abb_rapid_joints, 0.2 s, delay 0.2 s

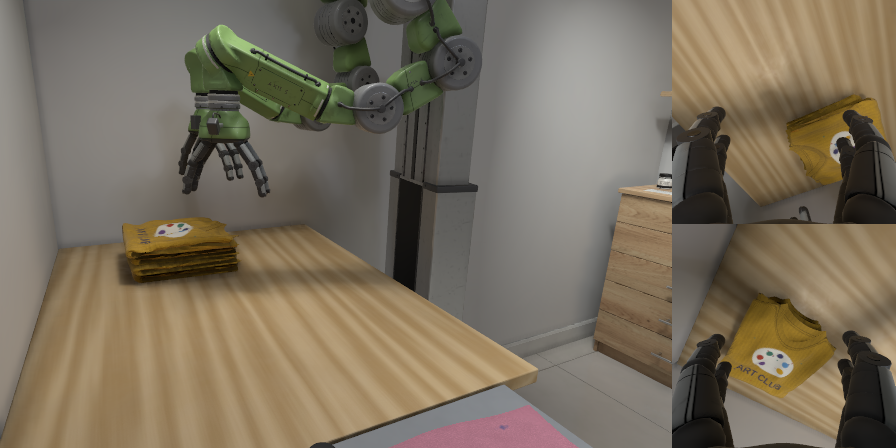R joints -18 -22 71 67 111 159 -9, 442 -79 217, 0 1 -100, -74 68 0, 126, tips 18 -74 147, 18 74 147, -18 74 147, -18 -74 147. L joints -8 -38 85 67 117 151 -74, 416 153 218, 0 0 -100, 94 -33 0, 126, tips 19 74 146, 18 -74 147, -18 -74 147, -18 74 147. Torso joints 812. Base. Camera 463 1043 379, -29 -92 -26, -96 29 3
T_ROB_R: MoveAbsJ [-18.0,-21.7,71.4,67.4,110.6,159.1,-9.1], vmax, fine, tool0;
T_ROB_R: g_MoveTo 126.1;
T_ROB_R: Set_thumb [18.2,-74.4,146.9];
T_ROB_R: Set_index [18.4,74.0,146.8];
T_ROB_R: Set_middle [-18.4,74.1,146.8];
T_ROB_R: Set_ring [-18.4,-74.0,146.6];
T_ROB_L: MoveAbsJ [-7.7,-38.2,85.3,67.0,117.4,150.8,-73.9], vmax, fine, tool0;
T_ROB_L: g_MoveTo 126.1;
T_ROB_L: Set_thumb [18.6,73.9,146.3];
T_ROB_L: Set_index [18.4,-74.0,146.8];
T_ROB_L: Set_middle [-18.4,-74.2,146.9];
T_ROB_L: Set_ring [-18.4,74.3,147.0];
Set_torso [812.4];
Set_base [0.0,0.0,0.0];

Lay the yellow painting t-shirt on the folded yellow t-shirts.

T_ROB_R: MoveAbsJ [-20.7,-31.8,75.6,74.8,105.0,165.4,4.2], vmax, fine, tool0;
T_ROB_R: Set_thumb [18.2,-74.3,146.9];
T_ROB_R: Set_index [18.4,73.9,146.9];
T_ROB_R: Set_middle [-18.4,74.1,146.9];
T_ROB_R: Set_ring [-18.4,-73.9,146.7];
T_ROB_L: MoveAbsJ [-5.1,-49.8,88.9,75.2,116.2,152.0,-84.5], vmax, fine, tool0;
T_ROB_L: Set_thumb [18.6,74.8,146.5];
T_ROB_L: Set_index [18.4,-73.8,146.9];
T_ROB_L: Set_middle [-18.4,-74.1,147.0];
T_ROB_L: Set_ring [-18.4,74.2,147.0];
Set_torso [809.3];
Set_base [0.2,0.0,0.0];
